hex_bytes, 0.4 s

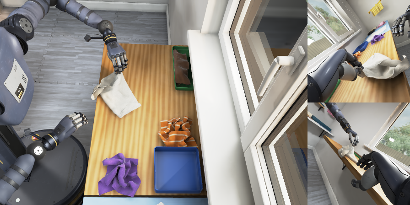R -278 1066 659, 45 70 55, 45 -71 55, 45, tips 14 17 124, 21 77 125, 4 77 125, -13 77 122, -28 79 109. L -122 997 915, 22 84 -50, -34 54 77, 0, tips 12 -47 121, 22 -51 125, 5 -56 126, -12 -44 120, -28 -49 110. Base. Camera 1846, 4 80 59, 100 -5 0

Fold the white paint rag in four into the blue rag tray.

8008008008008008008748008008008008008008008008008008008008008008006D487582A80281581BFFF800800800800800800800800800800800800800800800800800800
